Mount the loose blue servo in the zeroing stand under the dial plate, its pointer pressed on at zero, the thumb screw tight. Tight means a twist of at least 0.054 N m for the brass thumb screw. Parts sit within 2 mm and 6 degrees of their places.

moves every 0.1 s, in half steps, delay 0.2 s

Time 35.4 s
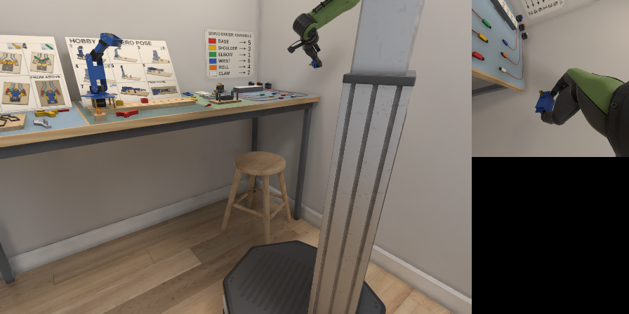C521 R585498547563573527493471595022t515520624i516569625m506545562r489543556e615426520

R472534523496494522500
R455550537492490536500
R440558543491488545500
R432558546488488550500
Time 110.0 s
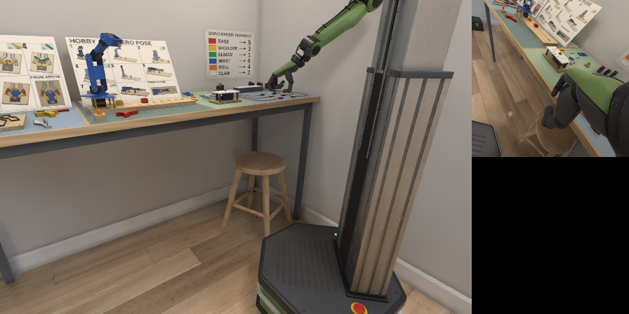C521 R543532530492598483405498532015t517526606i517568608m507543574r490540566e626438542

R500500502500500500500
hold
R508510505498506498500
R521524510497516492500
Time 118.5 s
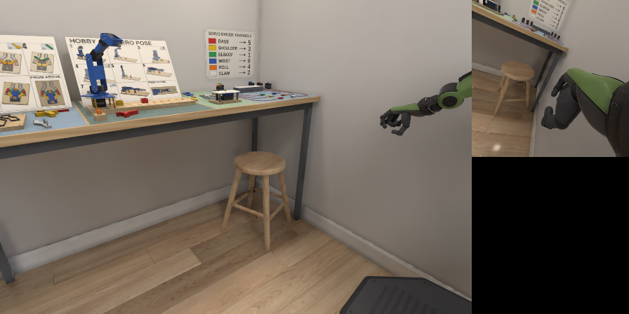C521 R643561496470594518465472589015t517526606i517568608m507543574r490540566e697474418

R412466580535488507500
R411460573535490507500
R410452572535490507500
R411446566535492507500
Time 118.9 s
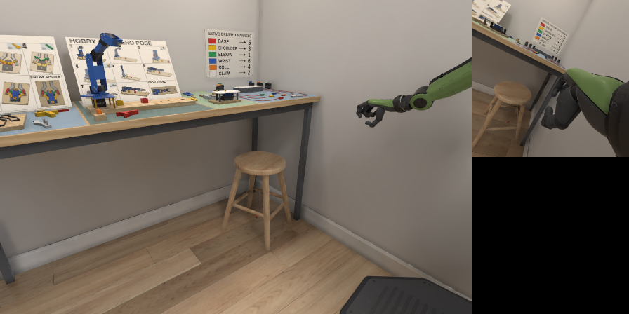C521 R625555513463585536459450576015t517526606i517568608m507543574r490540566e681478429

R415444561534492506500
R429450549528494504500
R446458534523496503500
R472476516513498502500
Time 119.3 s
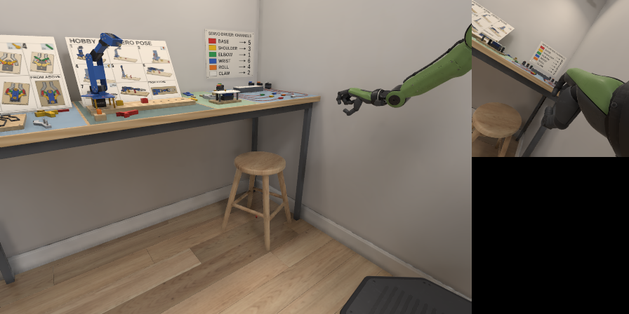C521 R607543527456572553458431559015t517526606i517568608m507543574r490540566e664477439

R491490505
hold
R500500500
hold
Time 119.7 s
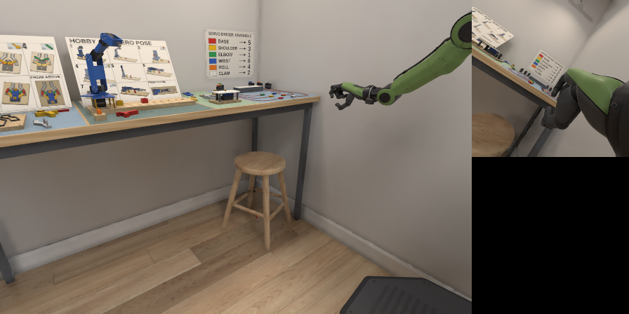C521 R602539530455568558459426553015t517526606i517568608m507543574r490540566e658475444

hold
hold
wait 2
R499500498
hold
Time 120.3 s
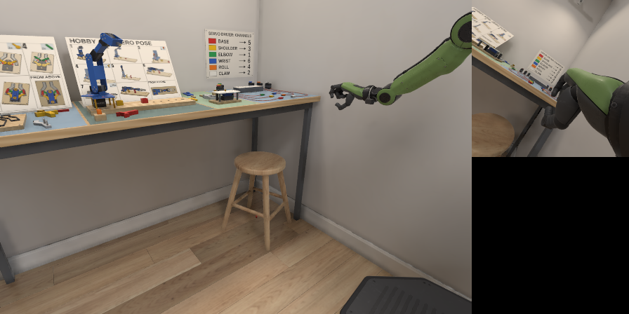C521 R602539530455568558459426553015t517526606i517568608m507543574r490540566e658475444

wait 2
Rt507488511i503493503m499497504r500498505
Rt507492511m499503509r499502510
Rt507491510i503494503m499504510r498502510
Rt507487506i501499503m499505511r498503510
Rt507485505i501502504m499506510r499505510
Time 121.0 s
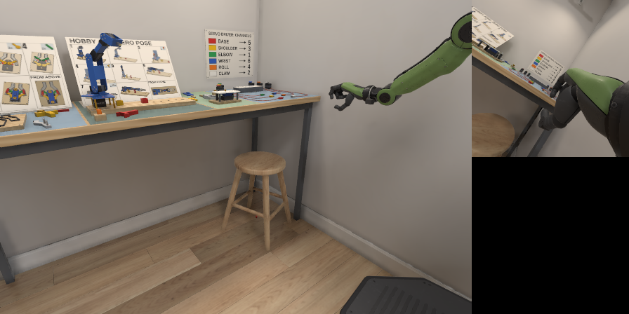C521 R602539530455568558459426554020t523518615i520563610m506542579r490539571e658475443

Rt507486503i500503504m500507510r500506510
Rt508489502i500503504m500508510r500507510
Rt508491500i499503503m500509509r500508509
Rt510491498i500504503m499510509r500509509
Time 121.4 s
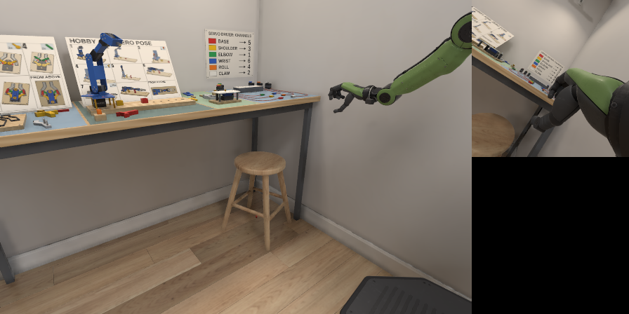C521 R602539530455568558459426554040t531502622i521564615m505550593r488545585e658475443

Rt512492496i500504503m500509508r500510508
Rt513493495i500504503m500507507r500509507
Rt513496495i500504503m500505506r500506506
Rt514498495i500504503m500504505r500504505
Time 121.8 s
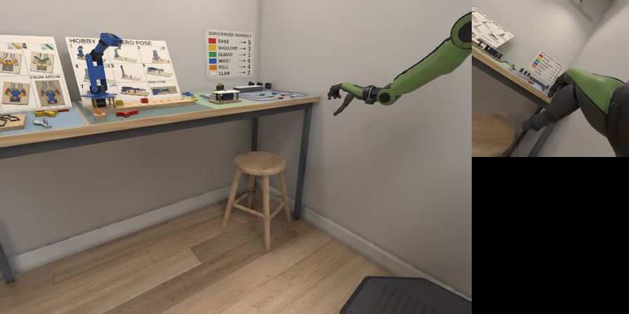C521 R602539530455568558459426554060t543491621i521568619m504562605r488556597e658475443

R500504500t514500495i500505503m500503505r500503505
R500510500t515502493i500505502m500503505r500503505e498510501
R498518501t517503492i500506502m500503505r500503505e502520499
R500526500t515503491m500504504r500503504e503528498
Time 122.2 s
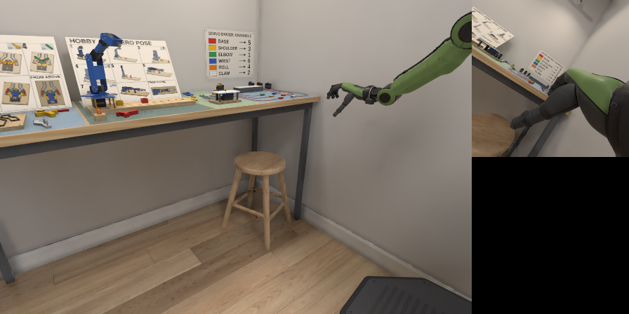C521 R602539530455568558459426554070t561486614i521574623m505568612r488563604e657475444

R500532500t512503493m500504504r500503504e500532500
R500538500t512503492m500504504r500503504e500538500
R500546500t511503491m500504504r500503504e497542502
R500550500t513505489m500504504r500504504e491542508
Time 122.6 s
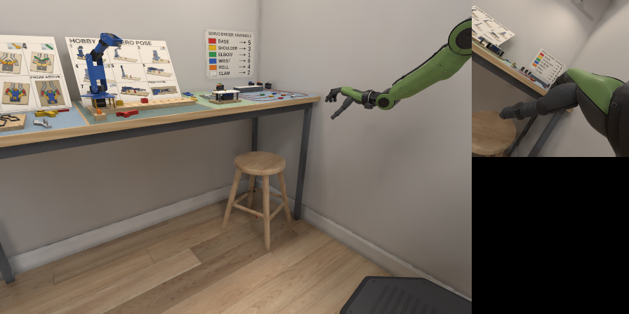C521 R602544530455568558459426554071t581490604i521580625m505572618r488567610e657480444

R500554500t512505488m500504503r499504504e486538511
R498550501t510504490m500504503r499504504e489540509
R498548501t510504489r500505503e493542504
R500546500t510505488r500505503e500546500
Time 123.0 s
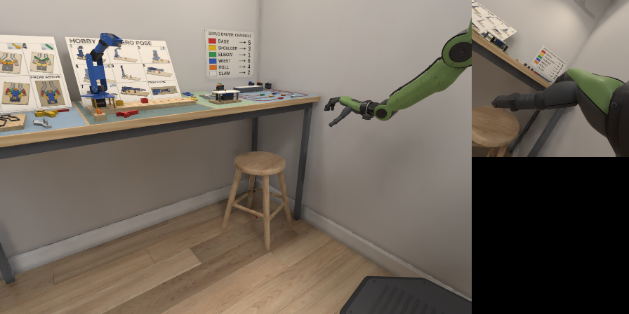C521 R602554530455568558459426554069t597496591i521580625m504578624r488572616e656489445

R500546500t510506486r500505503e498544501
R501544502t509508485r500504503e503546498
R501546502t508508484e498544501
R500546500t507507485e502546499
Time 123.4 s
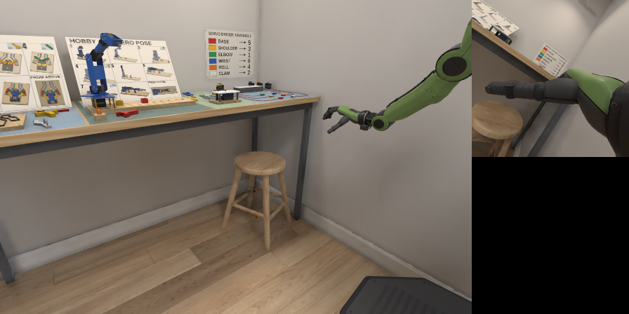C521 R601564530455568559459426554064t610502576i521580625m504581626r488578620e655498445

R500546500t506506486e500546500
R500546500t505507486e500546500
R500548500t504508485e495544503
R500546500e500544500
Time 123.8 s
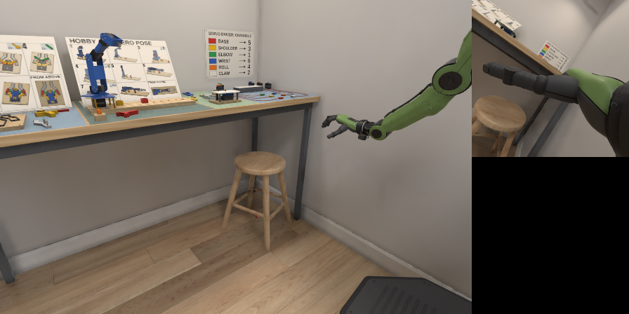C521 R601574530455568559459426554055t619511556i521580625m504581626r488581622e655508445

R500546500e498544501
R500544500e500544500
R500542500e502544499
R500546500e498542501
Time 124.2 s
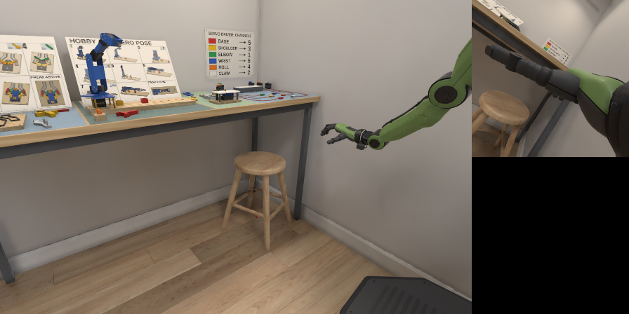C521 R602583530455568559459426554047t623519542i521580625m504581626r488580622e655517445

R501546502e500544500
R498546501e500546500
R500546500e502546499
R500548500e498544501
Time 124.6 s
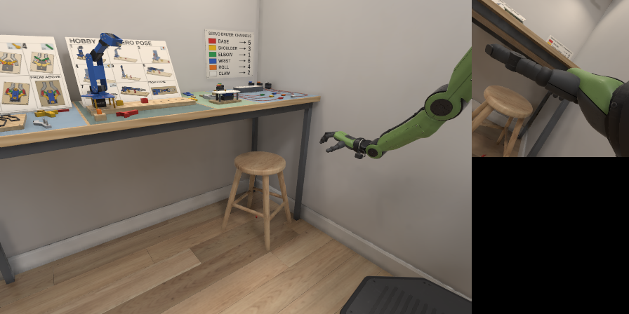C521 R602593530455568559459426554047t623519541i521580625m504581626r488580622e655526445

R500548500e500546500
R500546500e502548499
R500548500e500546500
R500548500e497544502
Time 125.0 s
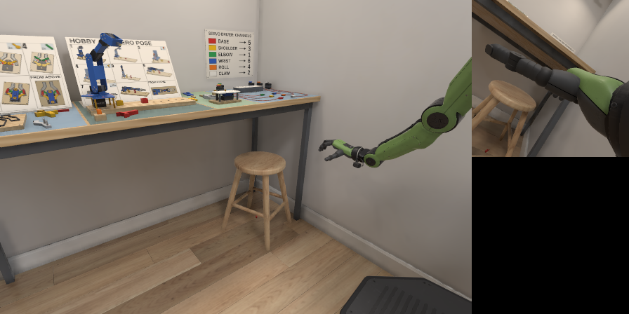C521 R601602530455568559459426554047t623519541i521580625m504581626r488580622e655536445

R500546500e500546500
R500544500e503546498
R500546500e500546500
R500546500e500546500
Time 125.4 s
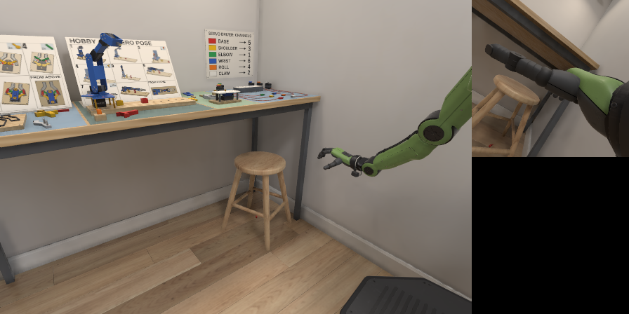C521 R601612530455568559459426554047t623519541i521580625m504581626r488580622e655546445

R500546500e500546500
R500544500e500544500
R500542500e502544499
R500536500e510546494
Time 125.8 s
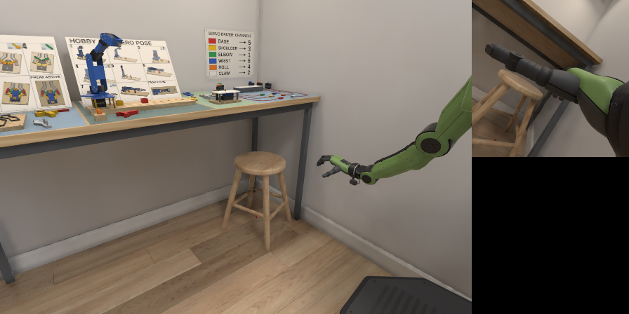C521 R601621530455568559459426554047t623519541i521580625m504581626r488580622e655556445

R500530500e517546490
R501522502e510534494
R500514500e503518498
R500506500e498506501
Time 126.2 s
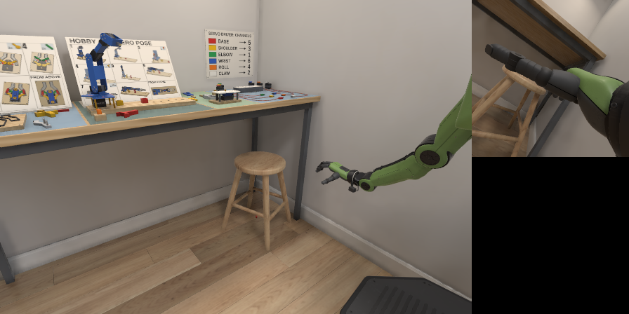C521 R601629530455568558459426554047t623519541i521580625m504581626r488580622e657565444

hold
R499502498
hold
hold
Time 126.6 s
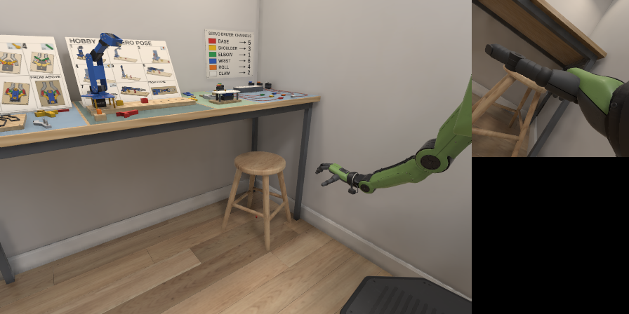C521 R602631530455568558459426553047t623519541i521580625m504581626r488580622e658567444

hold
R500502500
R500508500e500508500
R500516500e502518499
R502526499e503528498
R500530500e502532499
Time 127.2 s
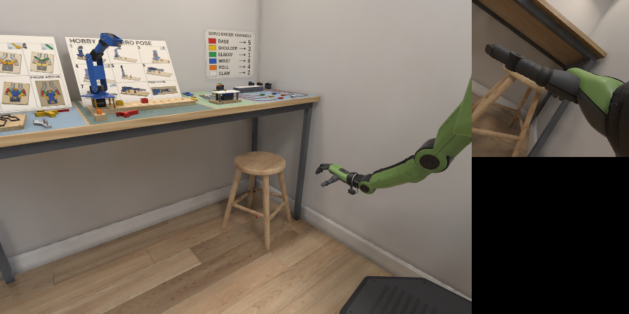C521 R601632530455568558459426553047t623519541i521580625m504581626r488580622e657568444

R500538500e500538500
R500544500e497542502
R500550500e490542506
R498556501e480536514
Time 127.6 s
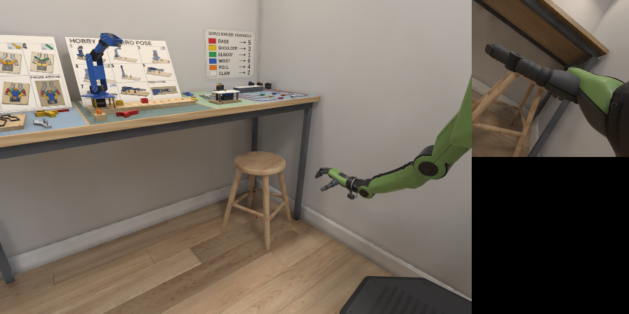C521 R602638530455568558459426554047t623519541i521580625m504581626r488580622e657574444

R498554501e486540511
R501548502e495544503
R503544501e503546498
R500544500e503546498
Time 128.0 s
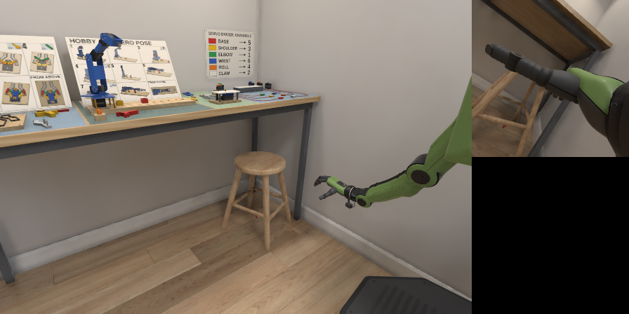C521 R601649530455567559459426554047t623519541i521580625m504581626r488580622e655583445

R500548500e497544502
R500548500e495544503
R500544500e500544500
R500544500e500544500
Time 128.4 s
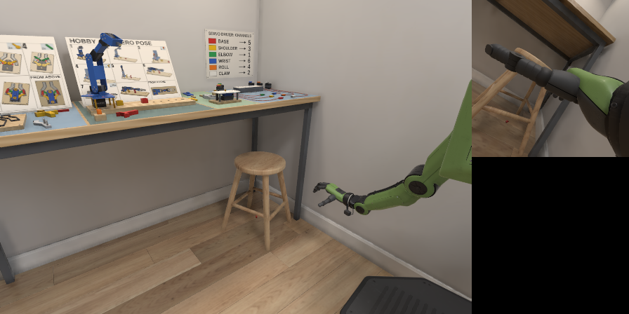C521 R602658530455568559459426554047t623519541i521580625m504581626r488580622e655592445

R500544500e502544499
R501546502e498544501
R500548500e497544502
R500546500e500546500
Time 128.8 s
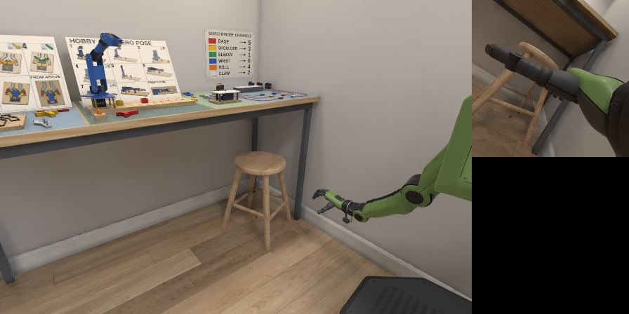C521 R601668530455568559459426554047t623519541i521580625m504581626r488580622e655601445

R498546501e500546500
R501548502e498546501
R500546500e502548499
R500546500e502546499
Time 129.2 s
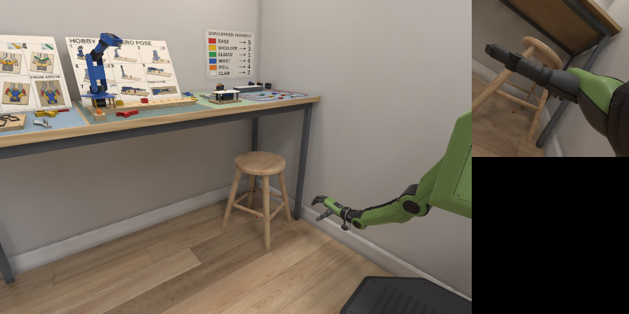C521 R601677530455568559459426554047t623519541i521580625m504581626r488580622e655611445

R500546500e498544501
R500546500e500544500
R500544500e502546499
R500546500e500546500
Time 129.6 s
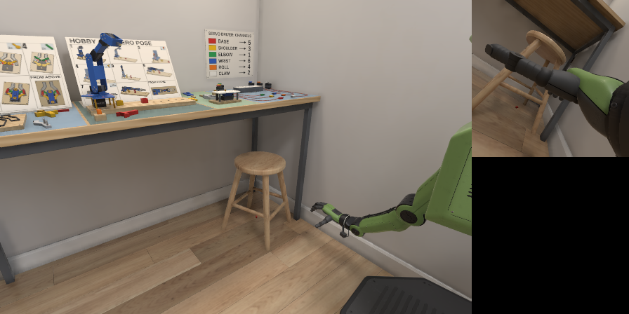C521 R602687530455568559459426554047t623519541i521580625m504581626r488580622e655621445

R500546500e500546500
R500548500e497544502
R500546500e498544501
R500544500e502544499
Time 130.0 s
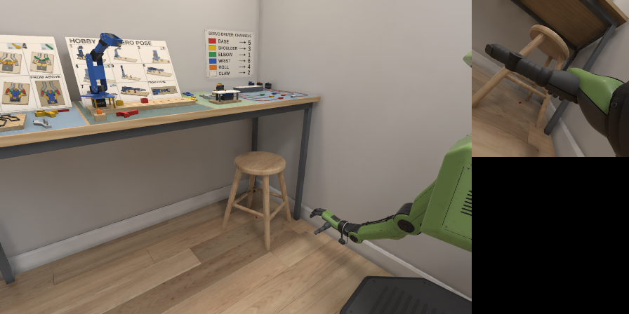C521 R601696530455568559459426554047t623519541i521580625m504581626r488580622e655630445

R500544500e502546499
R501548502e498544501
R501548502e498546501
R500546500e502548499
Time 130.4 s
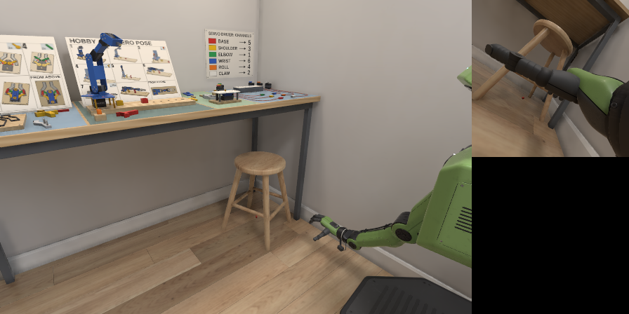C521 R601706530455568559459426554047t623519541i521580625m504581626r488580622e655640445

R500546500e502546499
R500544500e503546498
R500538500e510548494
R500530500e516546488
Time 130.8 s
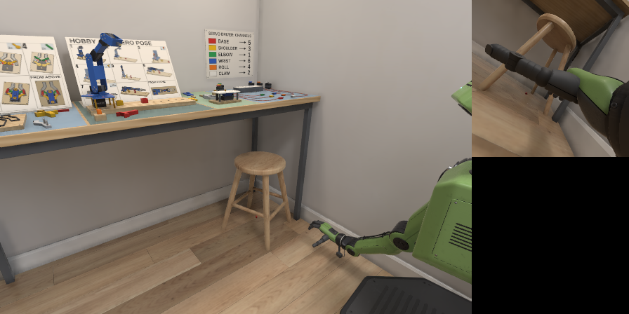C521 R602715530455568559459426554047t623519541i521580625m504581626r488580622e655650445

R500524500e510534494
R500516500e502520499
R500508500e498508501
hold
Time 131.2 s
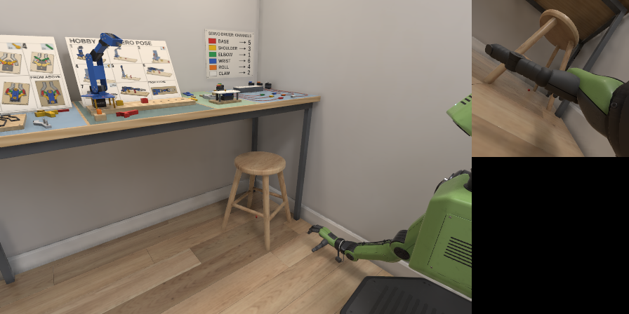C521 R602722530455568558459426554047t623519541i521580625m504581626r488580622e658659444

hold
hold
R499506498e498506501
R499520498e498518501
R500534500e500532500
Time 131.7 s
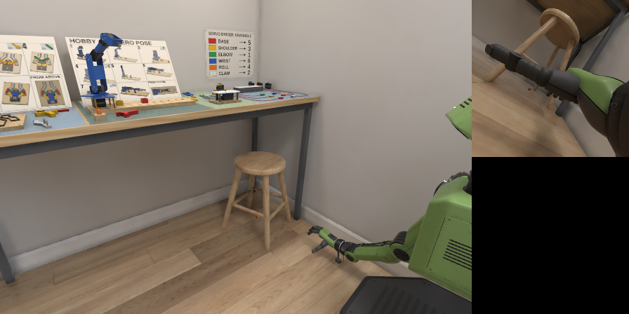C521 R602723530455568558459426553047t623519541i521580625m504581626r488580622e658660444

R500538500e500538500
R500528500e502530499
hold
hold
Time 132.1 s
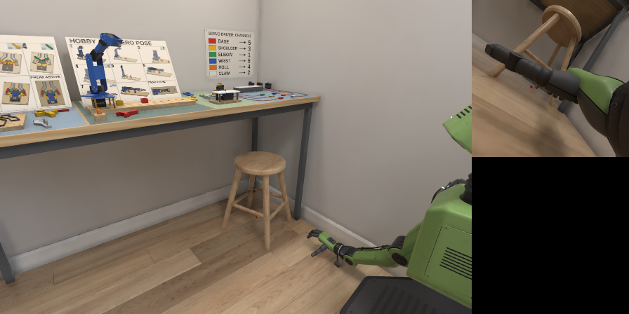C521 R601730530455568558459426554047t623519541i521580625m504581626r488580622e657665444

hold
hold
R500500500
B500500507
B500500521
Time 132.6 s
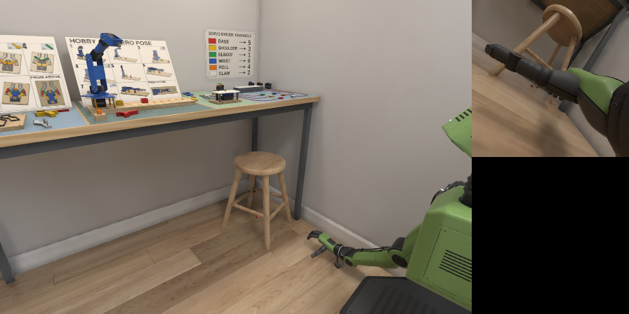C521 R602730530455568558459426553047t623519541i521580625m504581626r488580622e658667444

R497500499 B500500533
B500500532
B500500518
R503500501
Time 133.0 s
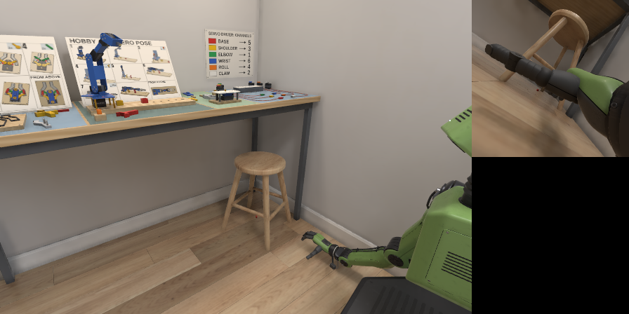C521 R591730527451568555455426551047t623519541i521580625m504581626r488580622e654667444

hold
hold
hold
hold
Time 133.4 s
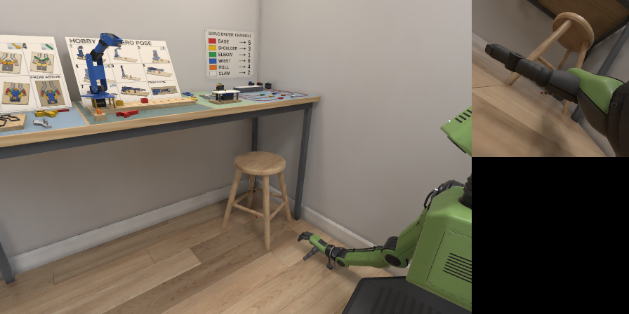C521 R588730527450568554454426550047t623519541i521580625m504581626r488580622e651667445

R512498512500502500500
R528498526500504500500
R544496541500506500500
R553494545500506500500
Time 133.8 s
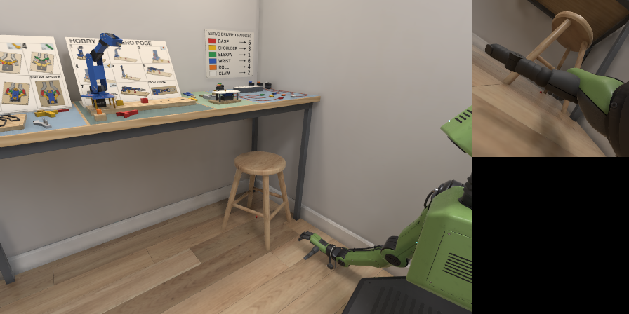C521 R590730528451568555455426550047t623519541i521580625m504581626r488580622e651666445

R550492543500506500500
R538494533500506500500
R519496517
R508498507
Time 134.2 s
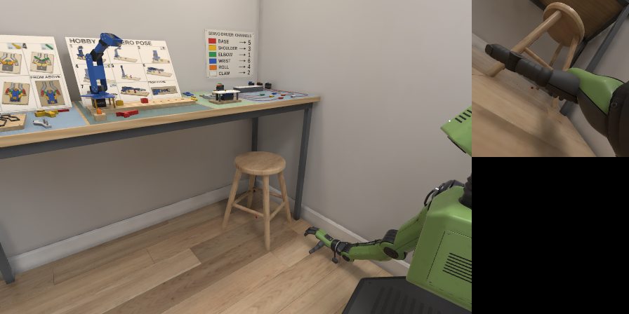C521 R600729536453568557457426552047t623519541i521580625m504581626r488580622e653663451

hold
hold
hold
R500510500e498510501
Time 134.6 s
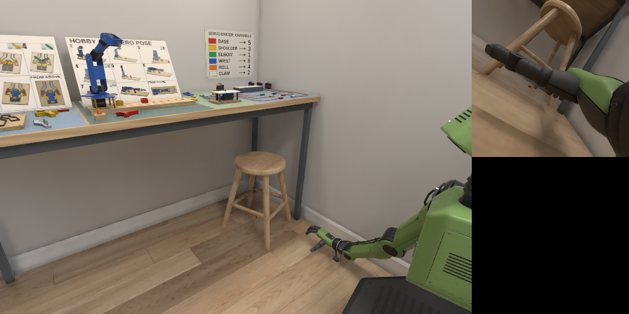C521 R602729538453568557458426553047t623519541i521580625m504581626r488580622e653662453

R500526500e500526500
R500542500e495538503
R500546500e493542503
R498540501e504544498
R498526501e507532497
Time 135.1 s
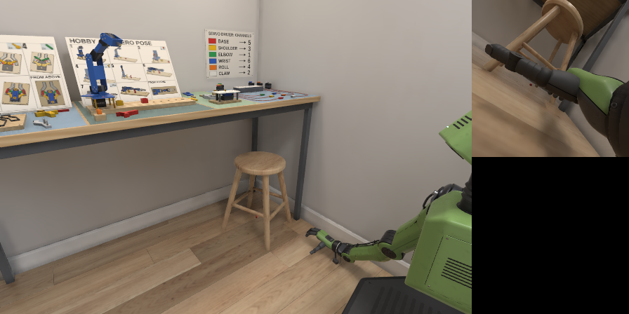C521 R602733538454568557458426553047t623519541i521580625m504581626r488580622e652667453

hold
hold
R502498499
hold
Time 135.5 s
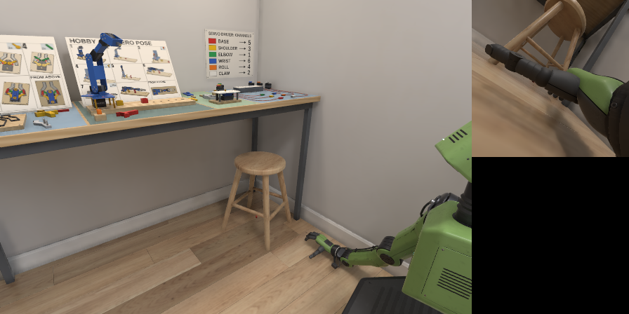C521 R601739538453568557458426553047t623519541i521580625m504581626r488580622e653673453

hold
B502500500
B509500500
B519500500
B531500500
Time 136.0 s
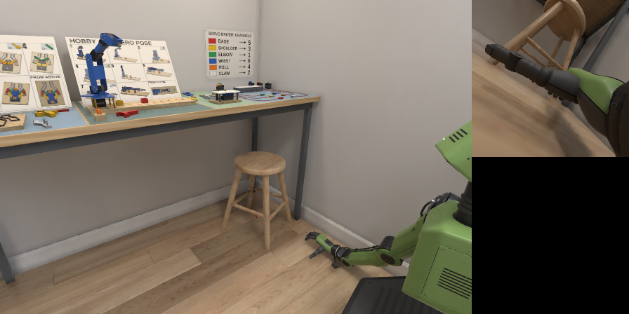C521 R601739538453568557458426553047t623519541i521580625m504581626r488580622e653673453

B540500500
B549500501
B556500500
B563500500
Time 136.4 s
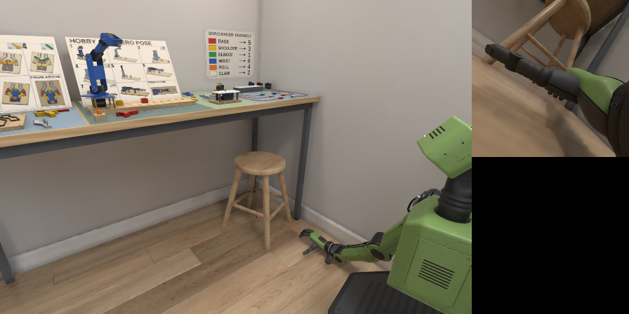C521 R593739546453568557458426553047t623519541i521580625m504581626r488580622e644673461

B567500500
B571500500
B572500500
B572500500
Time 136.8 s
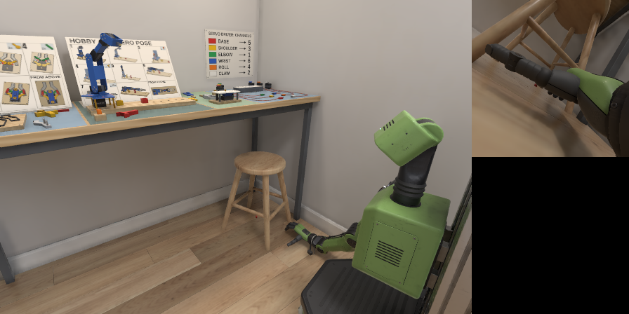C521 R575739562453568557458426553047t623519541i521580625m504581626r488580622e626673477

B570500500
B567500500
B562500500
B555500500
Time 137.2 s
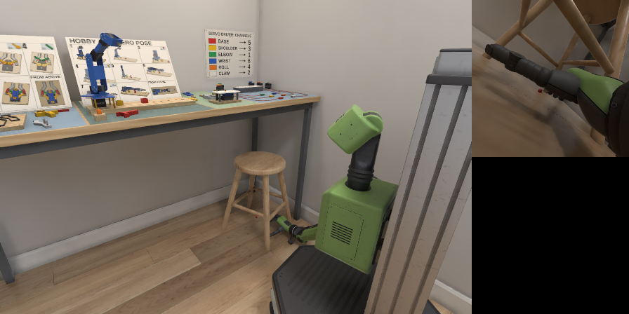C521 R553739582453568557458426553047t623519541i521580625m504581626r488580622e604673497

B547500500
B538500500
B528500500
B518500500
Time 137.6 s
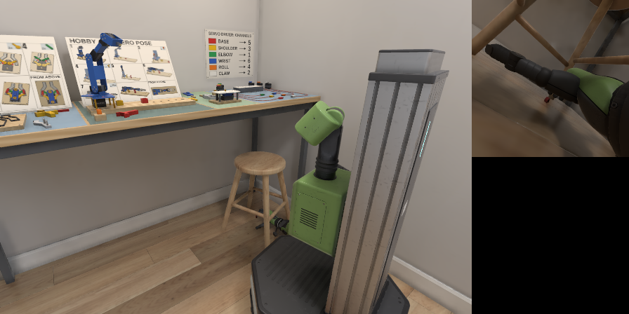C521 R535739598453568557458426553047t623519541i521580625m504581626r488580622e587673513

B508500500
hold
hold
hold
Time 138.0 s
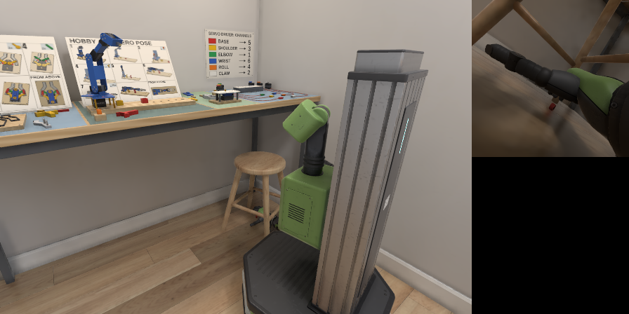C521 R529739603453568557458426553047t623519541i521580625m504581626r488580622e580673518

hold
B503500500
B509500500
B513500500
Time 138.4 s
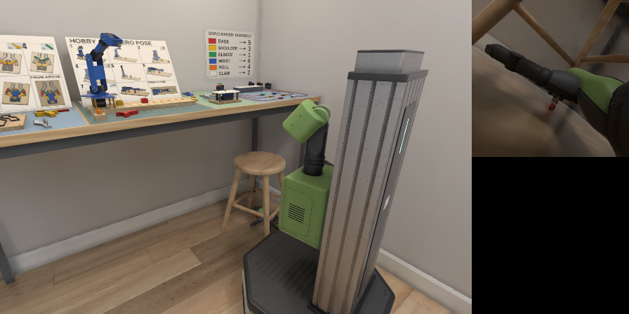C521 R529739603453568557458426553047t623519541i521580625m504581626r488580622e581673518

B509500500
hold
hold
hold
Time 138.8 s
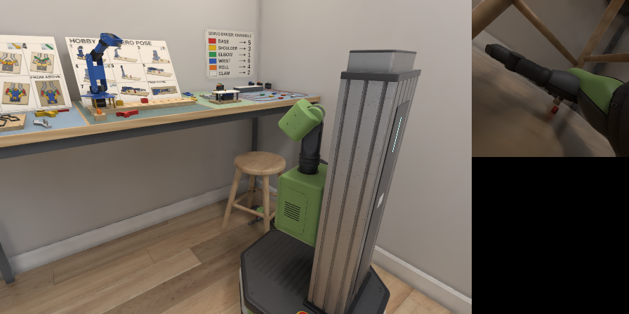C521 R526739606453568557458426553047t623519541i521580625m504581626r488580622e578673521

hold
Ri500489500m500488500r500489500
Ri502492502m499491503r498490502
Ri501492501m499491502r498490502
Ri500492501m499489500r499489500
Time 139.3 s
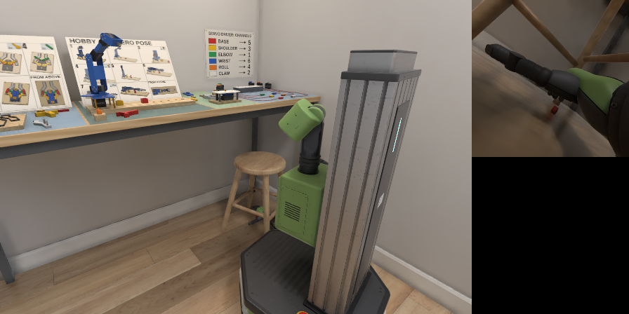C521 R526739606453568557458426553041t623519541i521574626m504575626r488575622e578673521

Ri499491500m500487498r501487499
Ri500490499m501488498r502488498
Ri500490498
hold
